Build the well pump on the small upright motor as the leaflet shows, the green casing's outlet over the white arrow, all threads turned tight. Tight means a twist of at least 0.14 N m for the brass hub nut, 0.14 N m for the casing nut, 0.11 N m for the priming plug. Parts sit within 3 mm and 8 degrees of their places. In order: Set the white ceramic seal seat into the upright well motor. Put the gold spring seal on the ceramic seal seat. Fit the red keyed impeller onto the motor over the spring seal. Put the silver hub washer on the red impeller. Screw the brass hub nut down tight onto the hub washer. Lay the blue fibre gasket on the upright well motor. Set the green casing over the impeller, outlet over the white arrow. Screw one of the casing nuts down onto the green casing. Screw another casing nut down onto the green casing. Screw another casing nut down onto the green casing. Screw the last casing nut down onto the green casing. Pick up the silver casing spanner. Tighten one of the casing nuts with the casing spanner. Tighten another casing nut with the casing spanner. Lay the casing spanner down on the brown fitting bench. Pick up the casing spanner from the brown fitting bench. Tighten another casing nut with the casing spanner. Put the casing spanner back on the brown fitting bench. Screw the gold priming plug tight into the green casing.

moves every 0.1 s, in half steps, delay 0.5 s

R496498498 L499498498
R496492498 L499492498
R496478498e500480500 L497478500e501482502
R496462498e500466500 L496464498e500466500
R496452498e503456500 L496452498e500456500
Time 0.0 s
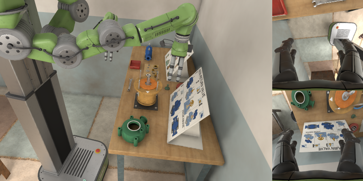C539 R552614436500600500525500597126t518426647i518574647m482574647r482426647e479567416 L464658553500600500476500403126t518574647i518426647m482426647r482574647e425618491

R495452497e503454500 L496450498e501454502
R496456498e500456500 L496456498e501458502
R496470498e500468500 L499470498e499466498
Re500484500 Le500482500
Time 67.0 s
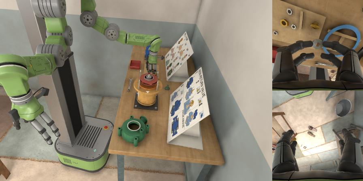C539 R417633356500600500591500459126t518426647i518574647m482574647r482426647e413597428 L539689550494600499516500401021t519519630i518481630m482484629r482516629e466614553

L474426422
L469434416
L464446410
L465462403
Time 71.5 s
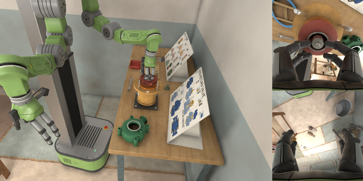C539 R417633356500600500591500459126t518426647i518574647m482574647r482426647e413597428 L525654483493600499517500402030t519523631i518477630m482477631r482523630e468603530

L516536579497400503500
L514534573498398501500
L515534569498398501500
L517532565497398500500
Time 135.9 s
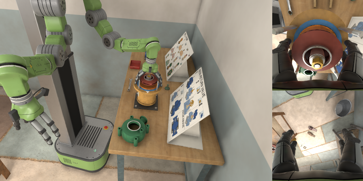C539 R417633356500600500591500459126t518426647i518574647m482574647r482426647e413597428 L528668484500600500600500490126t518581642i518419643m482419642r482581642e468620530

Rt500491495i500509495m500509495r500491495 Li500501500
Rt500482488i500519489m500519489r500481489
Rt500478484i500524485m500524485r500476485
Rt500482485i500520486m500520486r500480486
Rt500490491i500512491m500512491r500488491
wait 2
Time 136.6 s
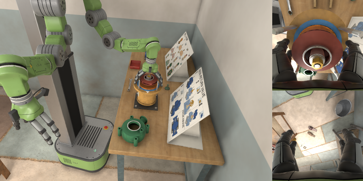C539 R417633356500600500591500459126t518420644i518579644m482579644r482421644e413597428 L528668484500600500600500490126t518582641i518418642m482418642r482582642e468620530

hold
R520508501500490500500t500506505i500494504m500494504r500506504 L498476501
R544520499500476500500t500512510i500488508m500488508r500512508 L498452504
R568530499500460500500t500512510i500487508m500487508r500513508e521510497 L500430516e505488496
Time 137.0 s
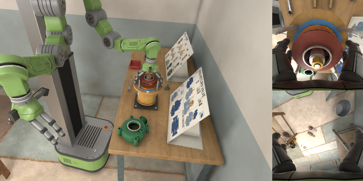C539 R417633356500600500591500459126t518400628i518601629m482601629r482399629e413597428 L528668484500600500600500490126t518582641i518419642m482418642r482582642e468620530

R586538502500446500500t500511508i500489507m500489507r500511507 L502418533500496500500
R598542515499434498500t500504503i500492505m500492505r500508505 L504426563500488500500
R603542527499422498500t500504503 L505444594501482502500
R602540538499416498500t500505502i500490505m500490505r500510505 L507460611501476502500
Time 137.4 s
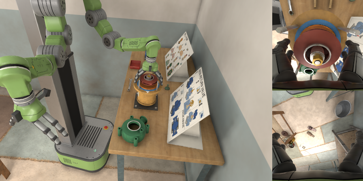C539 R422636356500600501594500467126t518405632i518597632m482597632r482403633e414598428 L528664484500600500600500490126t518582641i518418642m482418642r482582642e468619529

R602540547499412498500t500501501i500499501m500499501r500501501 L512470617501470502500
R600540551499410498500t500503501i500493503m500493503r500507503 L522476613501464502500
R598542555500408497500t500510504i500484506m500484506r500516506 L531478611501462502500
R595542560500406497500t500499500i500503499m500503499r500497499 L532480610501462502500
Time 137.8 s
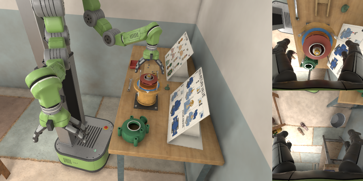C539 R443645358499600501599501515126t518414639i518585640m482585640r482415640e420602429 L529649496501600499600499498126t518582641i518418642m482418642r482582642e467614535

R592542566500406497500 L531480611501464502500
R586540571500406497500 L522478613503466500500
R580540576500408497500 L515480614502466499500
R575542583500408497500i500501499m500501499r500499499 L508480615502468499500
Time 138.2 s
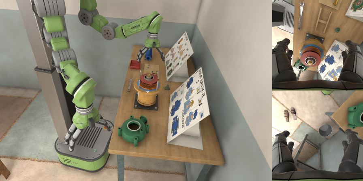C539 R465654369499600501567500574126t518420642i518576644m482576644r482424644e426605433 L533643520500600499597500523126t518582641i518418642m482418642r482582642e465609544

R572542586500410497500 L500478612502472499500
R566544588500414497500 L485480601501476502500
R559546589500418497500 L472484586501482502500
R547546587500430497500 L472488565503488500500
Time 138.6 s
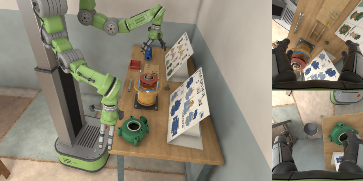C539 R484664383499600500503500600126t518416641i518584641m482584641r482416641e431608438 L539639545500600499588500548126t518582641i518418642m482418642r482582642e467604552

R534546579500444497500 L476490542503492500500
R525542553502464499500e509506513 L484494522
R519534528502482499500e511502504 L492498507500498500500
R511520512
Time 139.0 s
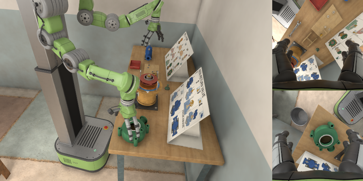C539 R499674403499600500441500581126t518416641i518584641m482584641r482416641e434610444 L536635567500600499577501563126t518582641i518418642m482418642r482582642e465600559

R503506503500498497500
hold
L497498500
hold
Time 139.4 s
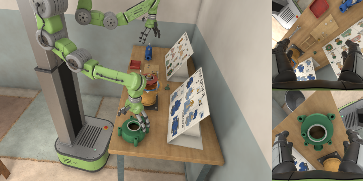C539 R506683415499600500420499560126t518416641i518584641m482584641r482416641e436612447 L533633573500600499575500566126t518582641i518418642m482418642r482582642e462599560

R497498500
R497498497
hold
R496500498
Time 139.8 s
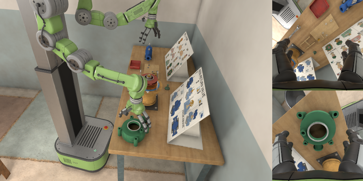C539 R506684415500600500419500559126t518416641i518584641m482584641r482416641e436613447 L533633573500600499575500567126t518582641i518418642m482418642r482582642e462599560

hold
R497498500
hold
R498508501
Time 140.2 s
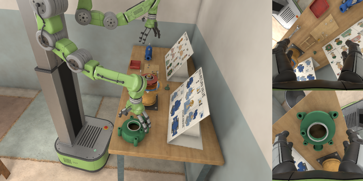C539 R506684415500600500420500559126t518416641i518584641m482584641r482416641e436613447 L533633573500600499575500567126t518582641i518418642m482418642r482582642e463599560

R497526500
R497540500
R499546498500500500500
R499548498
R497548500
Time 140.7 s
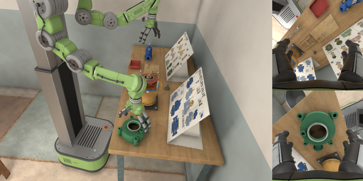C539 R506684415500600500420500559126t518416641i518584641m482584641r482416641e436613447 L533633573500600499575500567126t518582641i518418642m482418642r482582642e463599560

R497542500
R497532500
R497520500t500507504i500495503m500495503r500505503
Rt500512506i500489506m500489506r500511506
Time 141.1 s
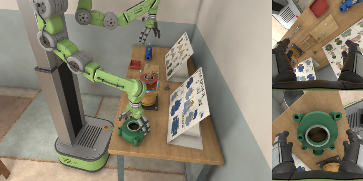C539 R506693415499600500420499559126t518416641i518584641m482584641r482416641e438615446 L533633573500600499575500567126t518582641i518418642m482418642r482582642e463599560

R498500501t500512505i500488505m500488505r500512505
Rt500505501i500489503m500501499r500511503
Rt500506502i500485505m500484506r500515505
Rt500519505i500466507m500463508r500534507
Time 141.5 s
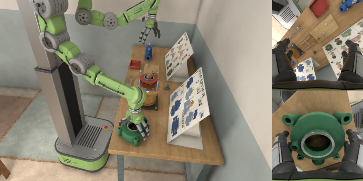C539 R506702414500600500420499559126t518416641i518584641m482584641r482416641e439617446 L533633573500600499575500567126t518582641i518418642m482418642r482582642e462599560

Rt500531505i500449505m500444505r500551505
Rm500448505
Rt499530505r500550505
hold
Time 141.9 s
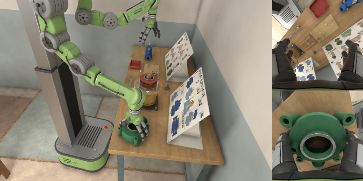C539 R506702414500600500420500559126t518426645i518574645m482577644r482426645e439617446 L533633573500600499575500567126t518582641i518418642m482418642r482582642e463599560

Rt499529505
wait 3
R498486501
R498470501
R503444503
R507418505499504498500i500450504m500450504r500550504
R512386514499518498500
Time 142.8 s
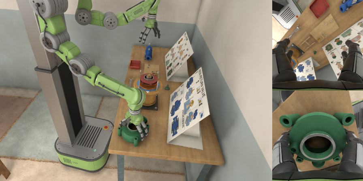C539 R506702414500600500420499559126t519429646i518571646m482572645r482428645e439617446 L533633573500600499575500567126t518582641i518418642m482418642r482582642e463599560

R511382525499534498500
R518388530500546497500
R518402532502552499500
R520402533500556497500
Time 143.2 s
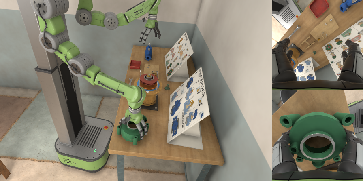C539 R506696415499600500420499560126t519429646i518571646m482572645r482428645e436616447 L534633572500600500575500567126t518582641i518418642m482418642r482582642e462599560

R519404534500558497500
R515408532500560497500
R512410532500560497500e517476504
R511412533500558497500e517474504
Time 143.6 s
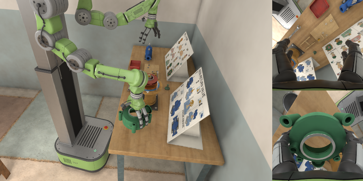C539 R508676421499600500443500582126t519429646i518571646m482572645r482428645e436612449 L533633573500600500575500567126t518582641i518418642m482418642r482582642e462599560

R513414533500560497500e518474503
R513420536500560497500
R513424539500560497500e518474505
R517430546500560497500
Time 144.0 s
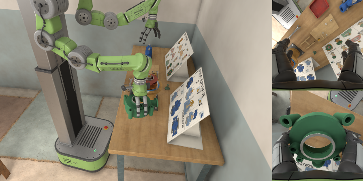C539 R510661428499600499485500599126t519429646i518571646m482572645r482428645e437609451 L534633572500600500575500567126t518582641i518418642m482418642r482582642e462599560

R519436552500560497500
R519446558500558497500
R520454562499558496500
R521466567500558497500
